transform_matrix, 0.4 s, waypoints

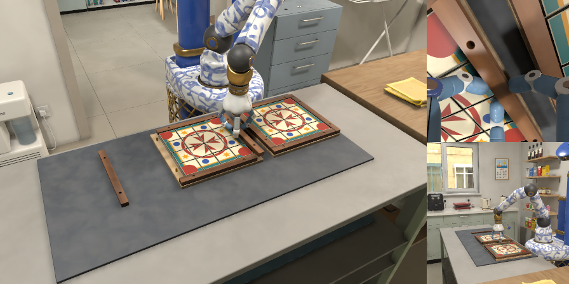R 413 -119 35, -1 0 -100, 86 51 -1, 24, tips 0 -20 132, 19 11 133, -16 8 132. Base. Camera 1179 -601 680, -70 37 -61, 46 89 1
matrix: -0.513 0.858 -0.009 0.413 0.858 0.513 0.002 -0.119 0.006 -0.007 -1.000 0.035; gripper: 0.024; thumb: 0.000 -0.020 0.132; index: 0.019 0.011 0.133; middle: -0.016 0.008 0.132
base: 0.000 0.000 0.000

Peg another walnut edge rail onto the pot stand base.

matrix: -0.514 0.858 -0.009 0.413 0.858 0.514 0.002 -0.119 0.006 -0.007 -1.000 0.030; gripper: 0.027; thumb: 0.000 -0.021 0.131; index: 0.021 0.012 0.133; middle: -0.018 0.009 0.131
